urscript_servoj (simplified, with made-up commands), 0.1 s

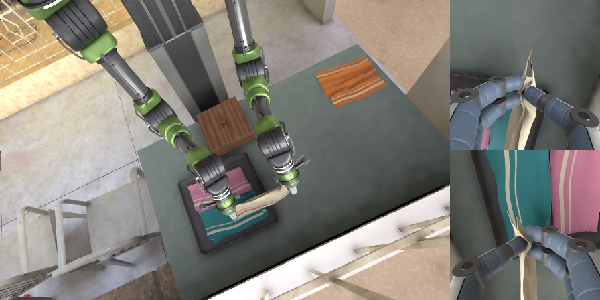R joints -17 16 95 -14 -74 -159, 603 -89 174, 0 0 -100, -100 7 0, 0, tips 0 -5 141, 12 7 144, -12 7 145. L joints -13 16 95 -11 -73 -164, 614 117 175, 0 1 -100, 100 6 0, 0, tips 0 7 141, 12 -10 144, -12 -10 145. Torso joints 720. Base. Camera 823 -6 1081, -43 -2 -90, 39 90 -20
right: servoj([-0.3002, 0.2750, 1.6646, -0.2474, -1.2843, -2.7827])
right: rq_move(255)
right: set_thumb([0.000, -0.005, 0.141])
right: set_index([0.012, 0.007, 0.144])
right: set_middle([-0.012, 0.007, 0.145])
left: servoj([-0.2292, 0.2808, 1.6590, -0.1982, -1.2705, -2.8582])
left: rq_move(255)
left: set_thumb([0.000, 0.007, 0.141])
left: set_index([0.012, -0.010, 0.144])
left: set_middle([-0.012, -0.010, 0.145])
set_torso([0.720])
set_base([0.000, 0.000, 0.0000])

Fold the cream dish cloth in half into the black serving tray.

right: servoj([-0.3014, 0.2756, 1.6636, -0.2491, -1.2846, -2.7818])
right: set_thumb([0.000, 0.005, 0.136])
right: set_index([0.012, -0.002, 0.140])
right: set_middle([-0.012, -0.004, 0.139])
left: servoj([-0.2277, 0.2803, 1.6591, -0.1966, -1.2699, -2.8593])
left: set_thumb([0.000, -0.005, 0.135])
left: set_index([0.012, -0.001, 0.140])
left: set_middle([-0.012, 0.001, 0.140])
set_base([0.003, -0.046, -0.0017])
